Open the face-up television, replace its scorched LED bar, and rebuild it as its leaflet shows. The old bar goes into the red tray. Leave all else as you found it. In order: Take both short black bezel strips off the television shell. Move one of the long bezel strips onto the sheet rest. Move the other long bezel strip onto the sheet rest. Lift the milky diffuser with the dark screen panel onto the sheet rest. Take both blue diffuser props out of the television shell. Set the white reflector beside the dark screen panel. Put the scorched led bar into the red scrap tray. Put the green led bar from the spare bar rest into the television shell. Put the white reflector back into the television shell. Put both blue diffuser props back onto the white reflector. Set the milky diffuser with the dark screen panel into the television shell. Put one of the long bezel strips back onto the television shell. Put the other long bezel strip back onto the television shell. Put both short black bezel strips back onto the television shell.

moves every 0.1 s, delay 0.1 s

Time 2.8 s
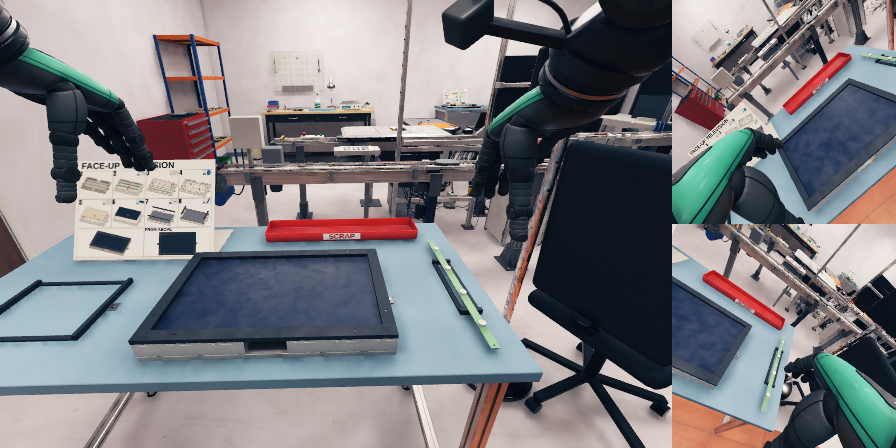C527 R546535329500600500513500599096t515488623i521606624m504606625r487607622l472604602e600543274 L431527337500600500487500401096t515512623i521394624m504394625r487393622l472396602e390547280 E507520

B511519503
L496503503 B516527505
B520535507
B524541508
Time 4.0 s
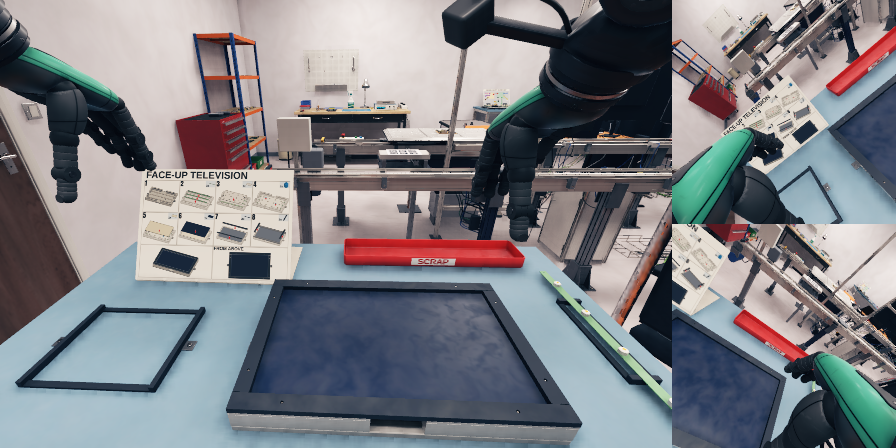C527 R546535328500600500513500599096t515488623i521606624m504606625r487607622l472604602e604543271 L432527337500600500488500401096t515512623i521394624m504394625r487393622l472396602e393546278 E507520

B534560511
B532557510
B530553510
B527547509
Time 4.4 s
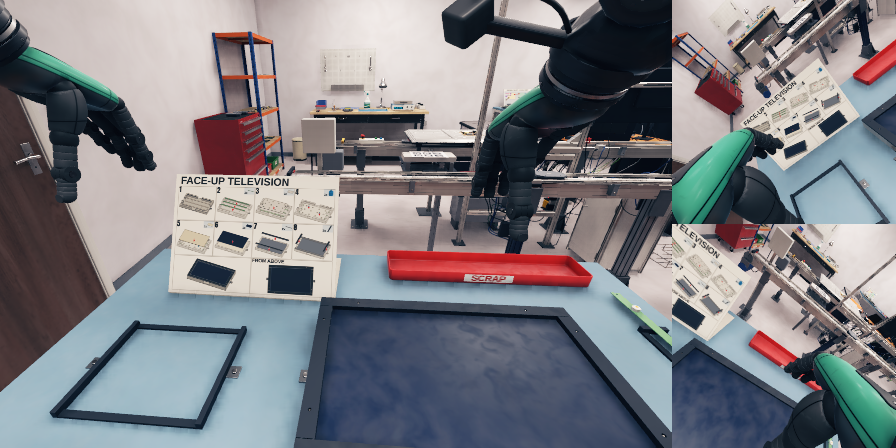C527 R546535328500600500513500599096t515488623i521606624m504606625r487607622l472604602e601543273 L432527337500600500487500401096t515512623i521394624m504394625r487393622l472396602e390546279 E507520

B524541507
B520534506
B516527505
B511519504
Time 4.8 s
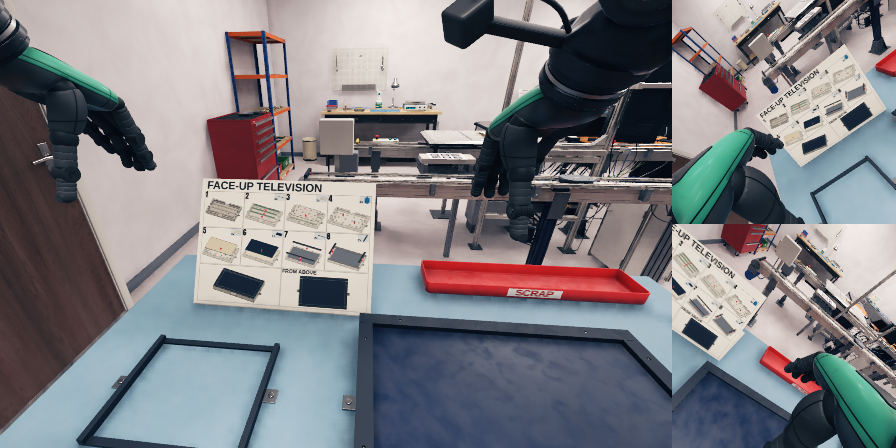C527 R546535328500600500513500599096t515488623i521606624m504606625r487607622l472604602e601543273 L432527337500600500487500401096t515512623i521394624m504394625r487393622l472396602e390546279 E507520

B506511502
hold
hold
hold
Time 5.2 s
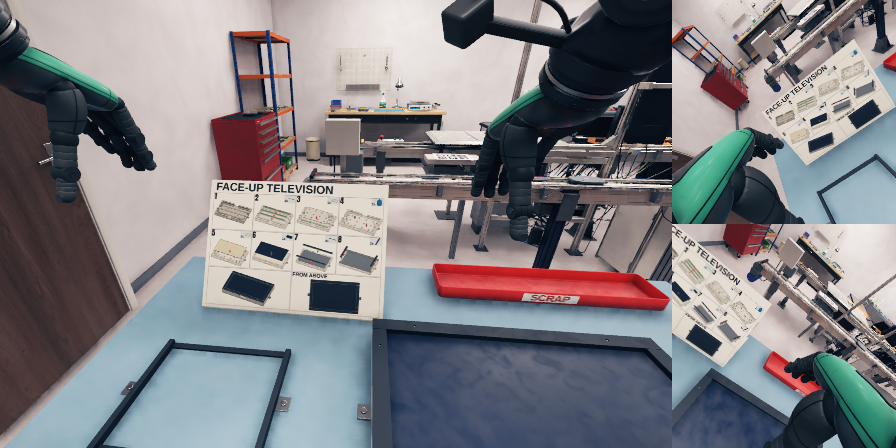C527 R546535328500600500513500599096t515488623i521606624m504606625r487607622l472604602e600543274 L431527337500600500487500401096t515512623i521394624m504394625r487393622l472396602e390546280 E507520

hold
hold
hold
hold
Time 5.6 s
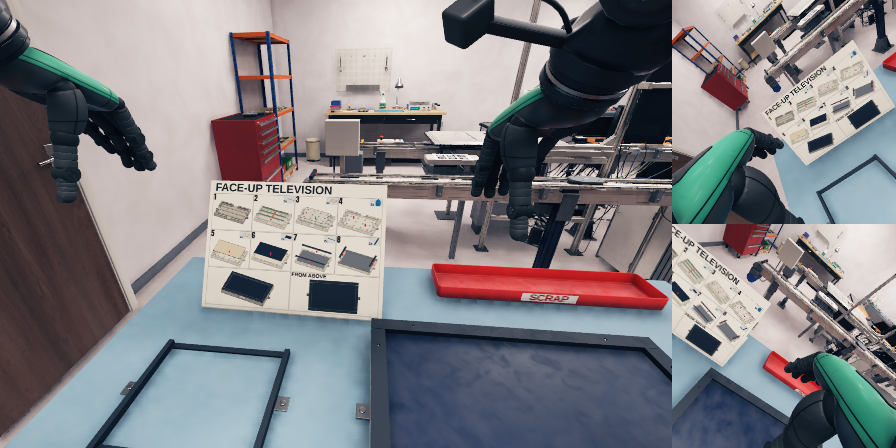C527 R546535328500600500513500599096t515488623i521606624m504606625r487607622l472604602e601543273 L432527337500600500487500401096t515512623i521394624m504394625r487393622l472396602e390546280 E507520

hold
hold
hold
E499501
E489516
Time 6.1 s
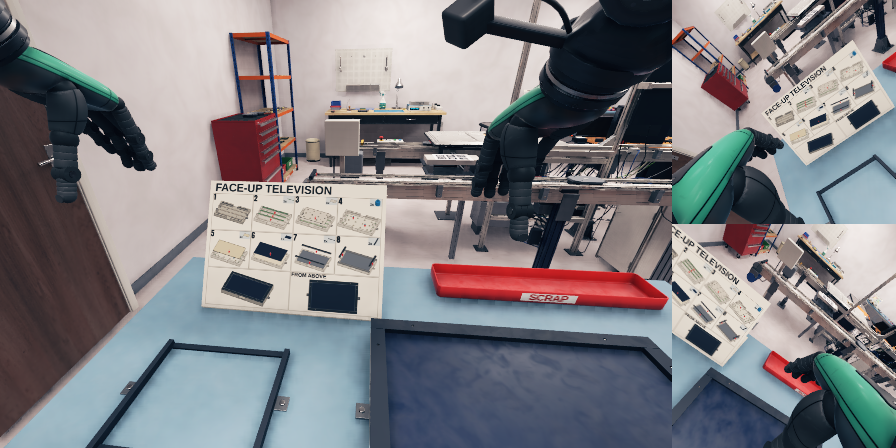C527 R546535328500600500513500599096t515488623i521606624m504606625r487607622l472604602e600543274 L432527337500600500487500401096t515512623i521394624m504394625r487393622l472396602e390546280 E507520

E473542
E456567
E450576
E459562
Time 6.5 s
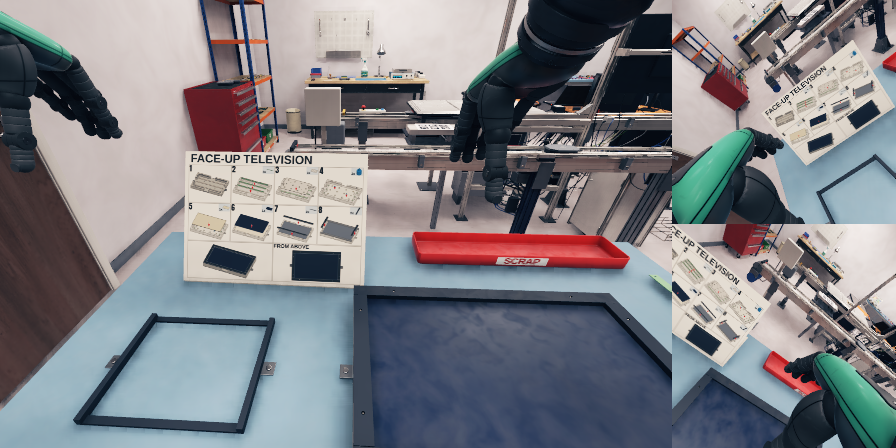C535 R537532333500600500505500600096t515488623i521606624m504606625r487607622l472604602e596540283 L423524331500600500496500400096t515512623i521394624m504394625r487393622l472396602e386543271 E502527

hold
hold
hold
hold
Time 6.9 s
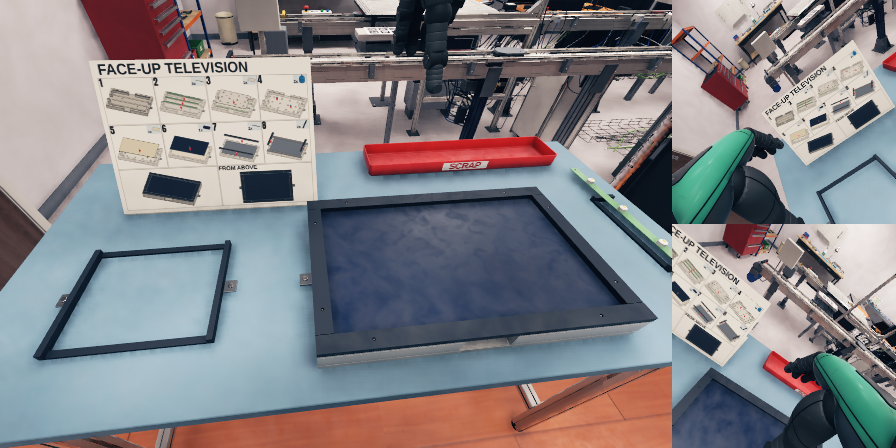C547 R522527339500600500491500600096t515488623i521606624m504606625r487607622l472604602e587535297 L409519321500600500510500400096t515512623i521394624m504394625r487393622l472396602e380539256 E494540

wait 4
Li501500500r500511501l500502501
Li502500500m501500500r500542494l502524507
Lm502500500r502564467l506554496
Li502500500m502500500r503553448l507562469
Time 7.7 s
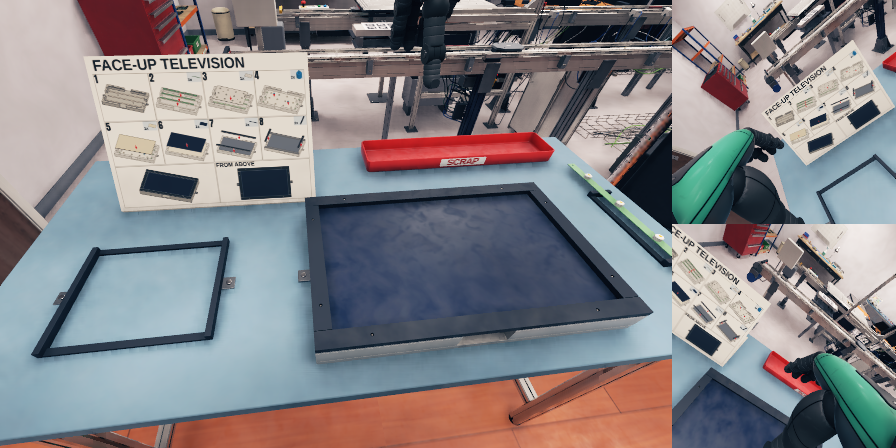C547 R522527339500600500491500600096t515488623i521606624m504606625r487607622l472604602e587535298 L408519321500600500510500401096t515512623i522395624m504394625r487420621l473409607e380539256 E494540

Lr502525452l504540454
Ll502514464
hold
Lr500500498
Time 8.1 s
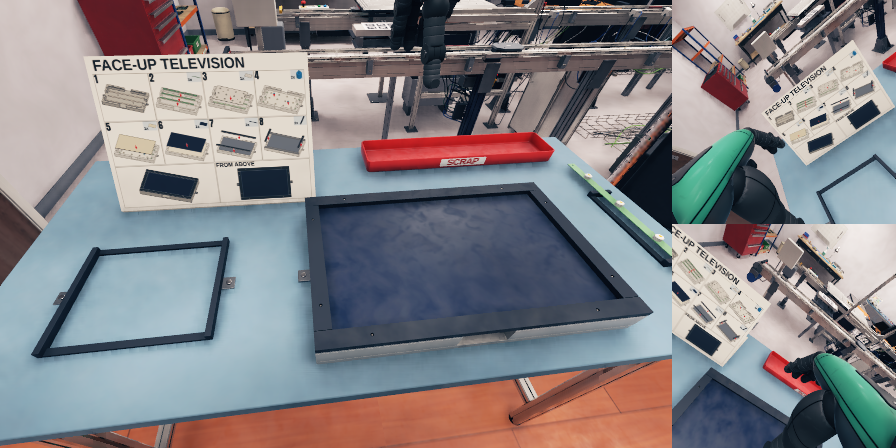C547 R522527339500600500491500600096t515488623i521606624m504606625r487607622l472604602e587535298 L408519321500600500510500401096t515512623i524395624m506394625r490460568l478462565e380539256 E494540

Lr500500499l501500498
Ri501500500r500489501l500498501 Ll501500498
Ri502500500m501500500r500458494l502476507
Rm502500500r502436467l506446496 Ll500500498
Ri502500500m502500500r503447447l507438468
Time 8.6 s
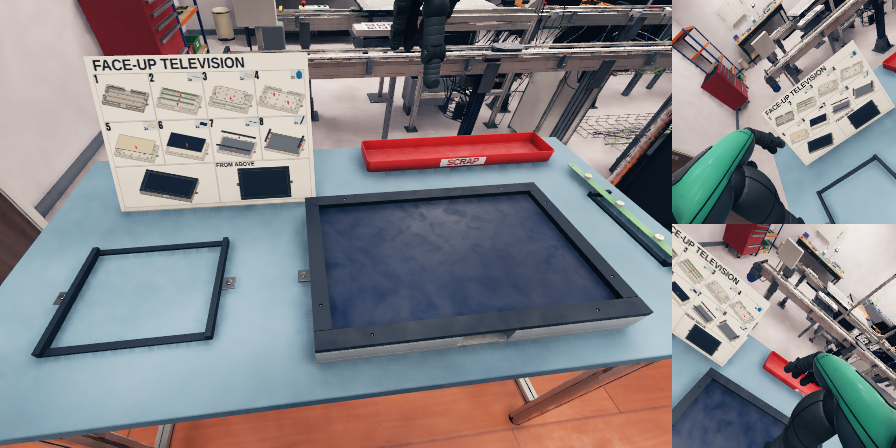C547 R522527339500600500491500600096t515488623i522605624m504606625r487592623l472599605e587535298 L408519321500600500510500401096t515512623i524395624m506394625r490460566l479462562e380539256 E494540

Rr502475452l504460454
Rl502486464 Ll500499499
hold
Ri500498501r500500498l501501493 Li500502501
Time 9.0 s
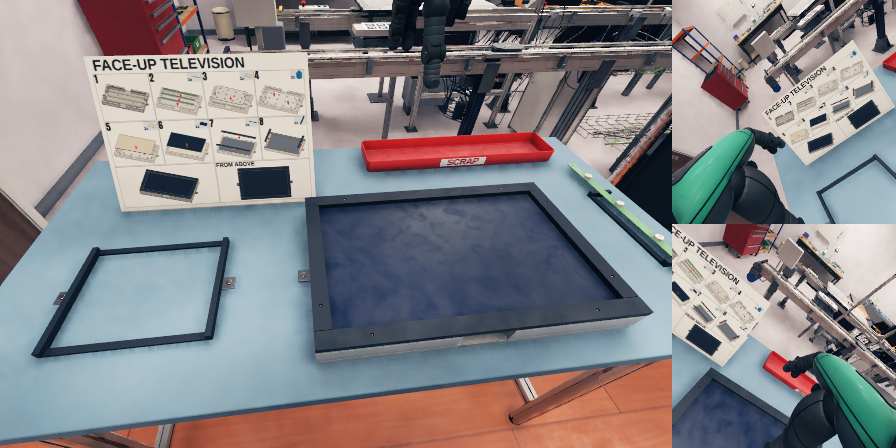C547 R522527339500600500491500600096t515488623i524605624m506606625r490540568l478538565e587535298 L408519321500600500510500401096t515512623i524395624m506394625r490460566l478461560e380539256 E494540

R506505499500497500500t500506501i500491501m500494500e509500495 L506506500500503500500t500494501i500509501m500506500e499499499
R515512499500492500500t500511501i500486501m500488500e524502487 L514513500500508500500t500489501i500514501m500512500e496500493
R525519499500488500500t500511501i500488500m500488500e537503477 L523521500500512500500t500489501i500512500m500512500e493500487
R531523499500485500500t500512500i500490499m500488500e542505470 L529525499500515500500t500488500i500510499m500512500e494501487
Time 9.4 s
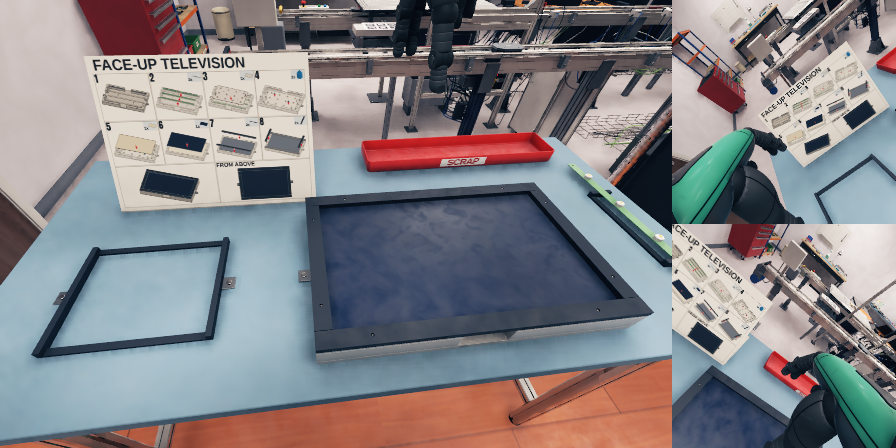C547 R526530339500600500484500599086t515496624i524594626m506598625r490540567l479539559e596536292 L412522321500600500503500400085t515504624i524406626m506402625r490460566l478461560e379539253 E494540

R534524499500483500500t500513500i500489500m500488500e540509467 L531527499500516500500t500487500i500511500m500512500e496505491
R534525499500483501500t500513500i500488500m500488500 L531529500500517500500t500487500i500512500m500512500
R533525499499483501500t500513500i500487500m500488500 L530529501500517499500t500487500i500513500m500512500
R532524499500483500500t500512500i500495500m500488500 L531528501500517499500t500488500i500505500m500512500
